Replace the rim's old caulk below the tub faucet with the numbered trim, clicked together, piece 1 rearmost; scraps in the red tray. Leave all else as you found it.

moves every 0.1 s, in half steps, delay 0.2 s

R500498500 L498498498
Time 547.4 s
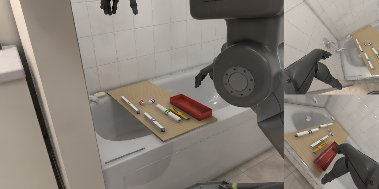C524 R574615518500600500429500570096t515488623i521606624m504606625r487607622l472604602e631547439 L485514465500600500571500430096t515512623i521394624m504394625r487393622l472396602e446473392

hold
L502502500500502500500
L508506504502504498500e502518504
L514510508504508498500e504534506
L518514512504512496500e506548506
L524518517506516496500e510556506
R498498498 L528522519508516494500e514568506
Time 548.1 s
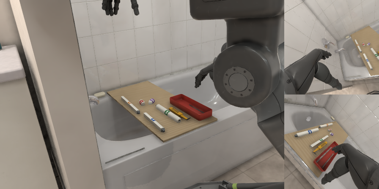C524 R574615518500600500429500570096t515488623i521606624m504606625r487607622l472604602e631547439 L486515465501600501570500428096t515512623i521394624m504394625r487393622l472396602e446476393

R498498498 L532524519510518494500e518580504
L530526519510518494500e524590503
L530526519512516494500e530598499
L526530519514514494500e538606493
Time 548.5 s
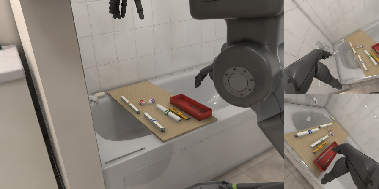C524 R574615518500600500429500570096t515488623i521606624m504606625r487607622l472604602e631547439 L492519469504600505561502421096t515512623i521394624m504394625r487393622l472396602e449488394

L520532516514512494500e546610487
L514534512514508496500e554610481
L506536508512504496500e563610475
L496540502510500496500e571608468
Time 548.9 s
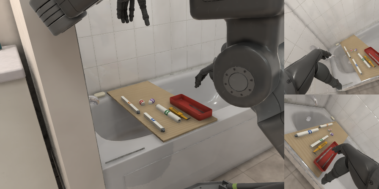C524 R574615518500600500429500570096t515488623i521606624m504606625r487607622l472604602e631547439 L497525474509599513553506416096t515512623i521394624m504394625r487393622l472396602e455508393

L486546496508496498500e577604462
L478554488506490500500e581596456
L472560477502488502500e585588452
L467566469496486504500e587580448
